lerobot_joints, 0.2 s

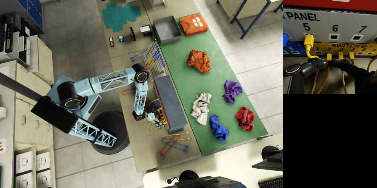R joints 36 95 -23 107 -2 -73 117, 380 -544 49, 51 -62 -60, -76 -65 3, 6, tips 0 -17 159, 30 129 152, 0 12 161, -30 124 158. Torso joints 864. Camera -26 -639 1659, 30 22 -93, 48 -88 -5
{"j1.pos": 36.3, "j2.pos": 95.0, "j3.pos": -23.2, "j4.pos": 106.9, "j5.pos": -1.8, "j6.pos": -72.7, "j7.pos": 116.5, "grip.pos": 4, "thumb_x.pos": 0.0, "thumb_y.pos": -17.3, "thumb_z.pos": 159.3, "index_x.pos": 30.3, "index_y.pos": 129.1, "index_z.pos": 152.3, "middle_x.pos": 0.0, "middle_y.pos": 11.7, "middle_z.pos": 160.9, "ring_x.pos": -30.3, "ring_y.pos": 124.2, "ring_z.pos": 157.5, "t1.pos": 864.5}

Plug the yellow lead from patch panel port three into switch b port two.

{"j1.pos": 36.3, "j2.pos": 94.9, "j3.pos": -23.7, "j4.pos": 106.3, "j5.pos": -2.7, "j6.pos": -72.2, "j7.pos": 116.5, "grip.pos": 0, "thumb_x.pos": 0.0, "thumb_y.pos": -7.2, "thumb_z.pos": 152.2, "index_x.pos": 30.3, "index_y.pos": 125.2, "index_z.pos": 156.2, "middle_x.pos": 0.0, "middle_y.pos": -5.4, "middle_z.pos": 148.6, "ring_x.pos": -30.3, "ring_y.pos": 125.4, "ring_z.pos": 156.7, "t1.pos": 864.5}
